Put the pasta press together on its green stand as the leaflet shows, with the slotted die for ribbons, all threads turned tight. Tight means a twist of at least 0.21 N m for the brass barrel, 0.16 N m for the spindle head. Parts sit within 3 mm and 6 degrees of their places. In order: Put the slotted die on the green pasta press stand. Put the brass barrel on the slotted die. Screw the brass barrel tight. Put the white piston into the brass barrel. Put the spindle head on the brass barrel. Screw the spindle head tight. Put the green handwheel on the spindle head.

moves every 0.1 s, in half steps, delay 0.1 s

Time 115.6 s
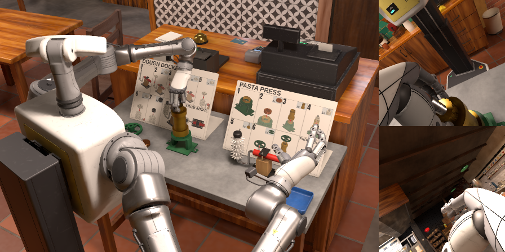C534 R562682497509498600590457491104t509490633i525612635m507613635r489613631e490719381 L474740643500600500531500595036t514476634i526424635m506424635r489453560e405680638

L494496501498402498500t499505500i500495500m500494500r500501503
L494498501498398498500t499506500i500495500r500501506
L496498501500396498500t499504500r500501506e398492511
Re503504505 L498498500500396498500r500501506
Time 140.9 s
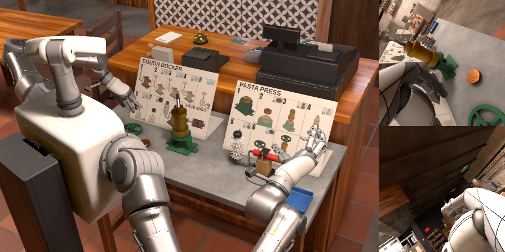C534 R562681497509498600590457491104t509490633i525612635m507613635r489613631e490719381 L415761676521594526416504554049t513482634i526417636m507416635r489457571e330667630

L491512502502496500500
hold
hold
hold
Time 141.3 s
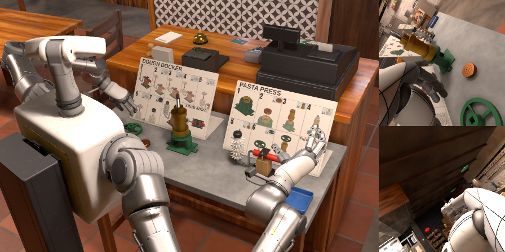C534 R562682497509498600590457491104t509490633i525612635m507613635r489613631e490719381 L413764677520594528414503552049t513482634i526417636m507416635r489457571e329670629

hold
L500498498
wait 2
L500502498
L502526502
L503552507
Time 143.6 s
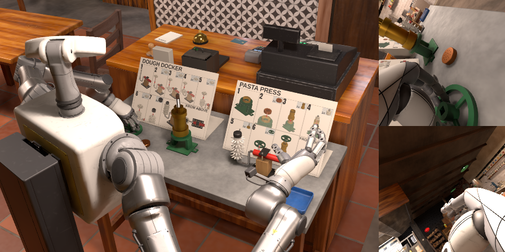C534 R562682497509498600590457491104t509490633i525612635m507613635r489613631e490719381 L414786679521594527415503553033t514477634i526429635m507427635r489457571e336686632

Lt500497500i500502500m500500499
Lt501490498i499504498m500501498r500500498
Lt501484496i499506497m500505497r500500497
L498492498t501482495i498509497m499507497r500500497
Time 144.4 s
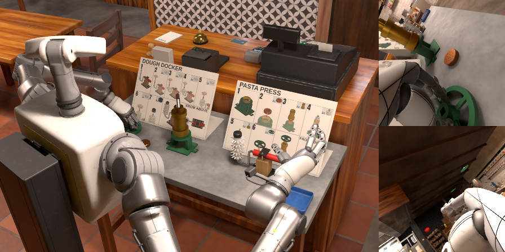C534 R562681497509498600590457491104t509490633i525612635m507613635r489613631e490719381 L414782679520594527415503552024t515471633i526432635m506431634r489456567e335683632

L515388487t501483496i498509497r500499497e486430497
L523386484t501481495i498510497m500509497r500499497e489432494
L529390479t501481495r500499497
L535392476500502498500t501482495i498511497r500499498
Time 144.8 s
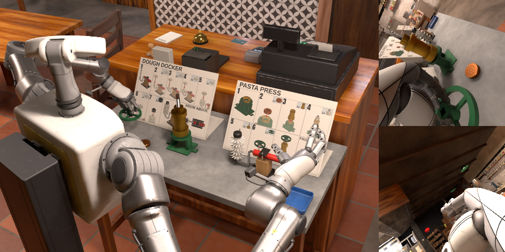C534 R562681497509498600590457491104t509490633i525612635m507613635r489613631e490719381 L417760677520594527415503553023t515471634i526433635m507432635r489456563e331668630

L542396472t501482495
L547402466t501482495r500498499
L554406464t501482495
L561410459500502500500t501482495
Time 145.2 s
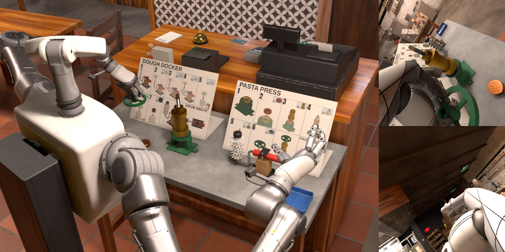C534 R562681497509498600590457491104t509490633i525612635m507613635r489613631e490719381 L426739671521594527416503554023t515471634i526433636m507432635r489454561e329659628

L568416454t501482495m499509496e523478509
L573426451t501482495e532484514
L577432450t500482495e539488518
L580442446t500482495e545496521
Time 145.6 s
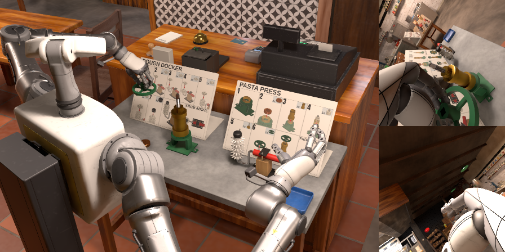C534 R562681497509498600590457491104t509490633i525612635m507613635r489613631e490719381 L440722663521594527416503554022t515471634i525433636m506432635r489453560e333654630

L585452443500502498500t500482495e551496522
L589462442t500482495
L589472440t500482495
L585488443t500482495
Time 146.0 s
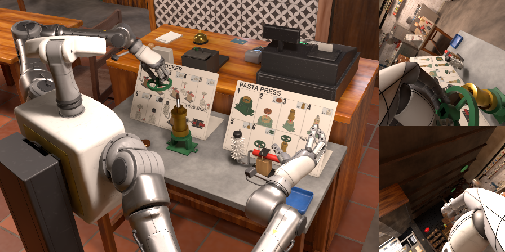C534 R562682497509498600590457491104t509490633i525612635m507613635r489613631e490719381 L459712652521594527416503555022t515471634i525433636m506432635r489453560e344653635

L573500449500502498500t500482495
L543502468t500482495
Lt500482495
Lt500482495
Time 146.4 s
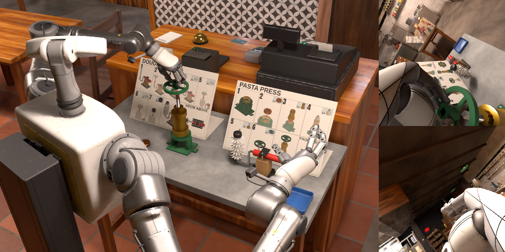C534 R562682497509498600590457491104t509490633i525612635m507613635r489613631e490719381 L474712642521594527417503556022t515471634i525433636m506432635r489453560e357656639

Lt500482495
Lt499482495
Lt499482495
L500498500t499482495
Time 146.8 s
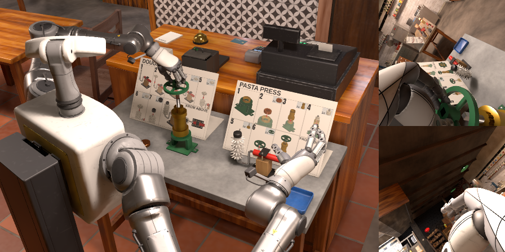C534 R562681497509498600590457491104t509490633i525612635m507613635r489613631e490719381 L474712642522594527417503556022t515471634i525433636m506432635r489453560e356656639

L498498500t499482495
Lt499482495
Lt499482495
Lt499482495m500509496
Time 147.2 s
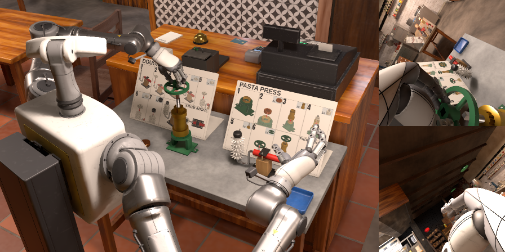C534 R562682497509498600590457491104t509490633i525612635m507613635r489613631e490719381 L474712642522594527417503556022t515471634i525433636m506432635r489453560e356656639

Lt499482495
L498506500496502501500t499482495
L498522500489508502500t499482495
L496530499488510500500t499482495
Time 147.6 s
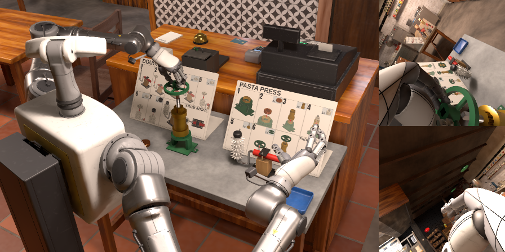C534 R562682497509498600590457491104t509490633i525612635m507613635r489613631e490719381 L474713642522594525418504557022t515471634i525433636m507432635r489453560e357657639

L496524499492506498500t498482495e507512504
L496516499t498482495i499510497e510502502
L496512497t498482495
L497508495t498482495
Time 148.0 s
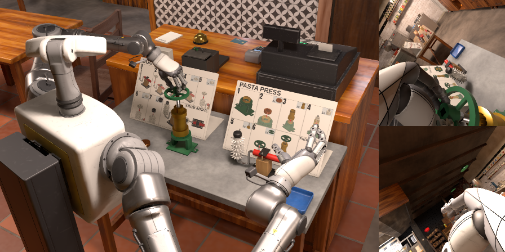C534 R562682497509498600590457491104t509490633i525612635m507613635r489613631e490718381 L474719642523595519420507560022t515471634i526433636m507432635r489453560e358659640

Lt498482495
Lt498482495
Lt498482495
Lt498482495
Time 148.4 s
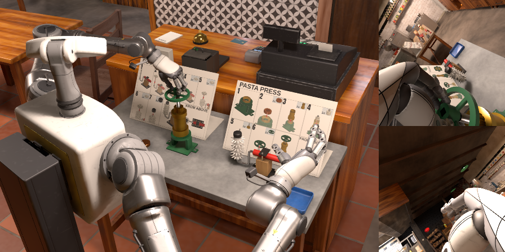C534 R562682497509498600590457491104t509490633i525612635m507613635r489613631e490719381 L474720642523595519420507559022t515471634i526434636m507432635r489453560e358660640

L496504499t498482495
L496518499t498482495
L496522499t498482495
Lt498482495
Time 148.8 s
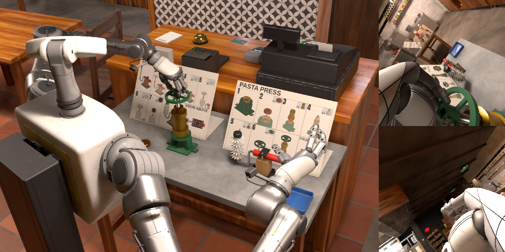C534 R562682497509498600590457491104t509490633i525612635m507613635r489613631e490719381 L474723642523595519420507559022t515471634i526434636m507432635r489453560e358661640

L496500497t498482495
Lt498482495
Lt498482495
L496496499t498482495
Lt498482495
Lt498482495
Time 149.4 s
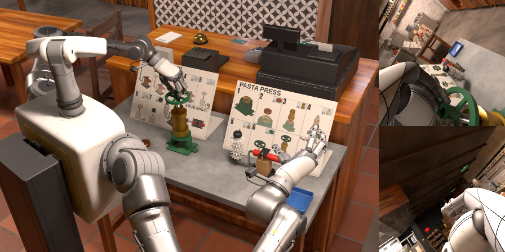C534 R562682497509498600590457491104t509490633i525612635m507613635r489613631e490719381 L474723642523595519420507559022t515471634i526434636m507432635r489453560e358661640

Lt498482495
Lt498482495
Lt498482495
Lt498482495
Lt498482495
L496498499t498487497i499507498m500507498
L496500499t499496499i500502499m500502499
L496502499t500501500i500499500m500499500
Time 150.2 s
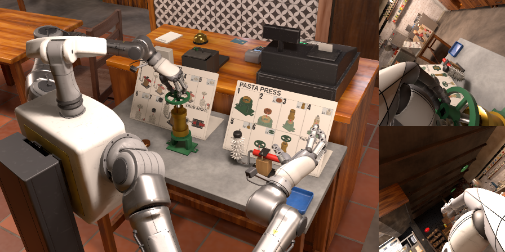C534 R562682497509498600590457491104t509490633i525612635m507613635r489613631e490719381 L474724642523595519420507559022t515471634i526434636m507432635r489453560e358661640

hold
Lt500501500i500499500
Lt500501500m500500499
L496494499t499504500i500497500m500497500
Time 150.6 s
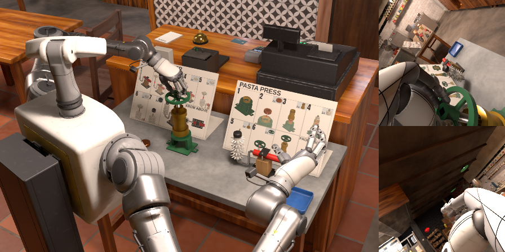C534 R562682497509498600590457491104t509490633i525612635m507613635r489613631e490719381 L474724642523595519420507559026t515473634i527432636m507430635r489453560e358661640

L496466497t499506500i500490500m500492500r500502503
L489440494t500502500i499494500m500496500r500502505
L461432482t500503500i499494500m500496500r500501506
L432440470r500501506
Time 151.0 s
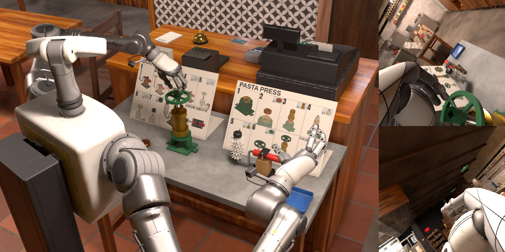C534 R562682497509498600590457491104t509490633i525612635m507613635r489613631e490719381 L472716641523595519420507559037t514477634i526424636m507424635r489455564e357659639

L412458460t499505500i500495499m500495500r500501505
L403476456t500502500i500498499m500498500r500501504
L399492456t499505500i500495500m500495500e414464452
L400502458t499507500i500493500m500493500
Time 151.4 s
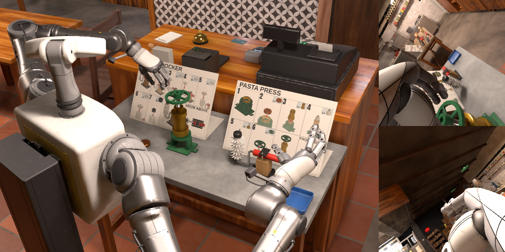C534 R562681497509498600590457491104t509490633i525612635m507613635r489613631e490719381 L454708633523595520420507559044t514480634i526420635m507420635r489456570e340652633

L408512460t498510500i500490500m500490500
L423520465t498511500i500489500m500489500
L455514479t498510500i500490500m500490500
Lt499506500
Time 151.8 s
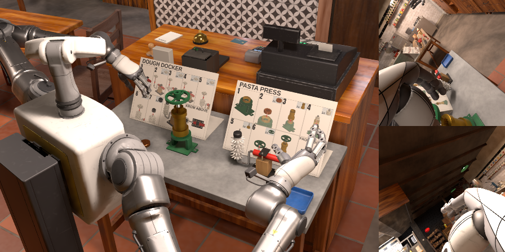C534 R562681497509498600590457491104t509490633i525612635m507613635r489613631e490719381 L437711625523595520420507559067t512492634i526409635m507409635r489456571e323645621

L498502500t500501500
hold
hold
hold
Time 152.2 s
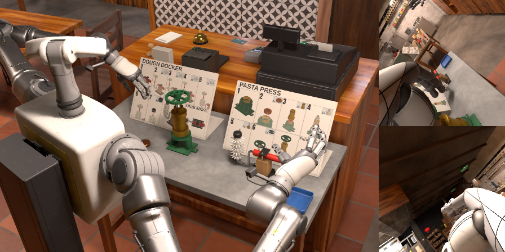C534 R562682497509498600590457491104t509490633i525612635m507613635r489613631e490719381 L437712625523595519420507559074t511495634i526404635m507404635r489456571e322645620

L495496495
hold
hold
hold
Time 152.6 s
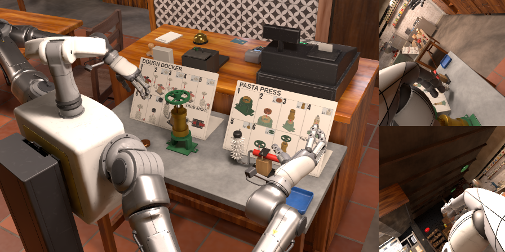C534 R562682497509498600590457491104t509490633i525612635m507613635r489613631e490719381 L436711625523595519420507559074t511494634i526404635m507404635r489456571e322645620

L498498498
hold
hold
hold
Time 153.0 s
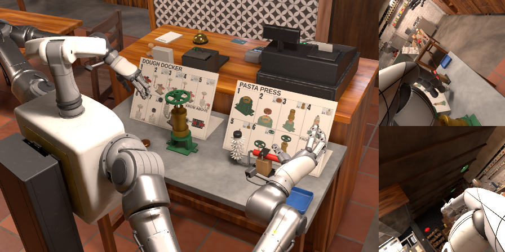C534 R562682497509498600590457491104t509490633i525612635m507613635r489613631e490719381 L436711625523595519420507559074t511494634i526404635m507404635r489456571e322645620

hold
hold
hold
hold
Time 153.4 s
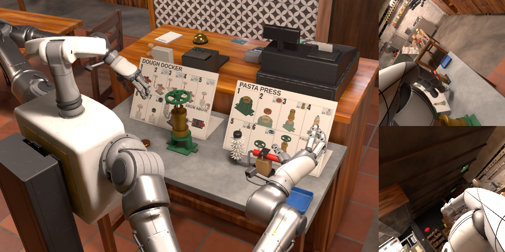C534 R562682497509498600590457491104t509490633i525612635m507613635r489613631e490719381 L436711625523595519420507559074t511494634i526404635m507404635r489456571e322645620

done
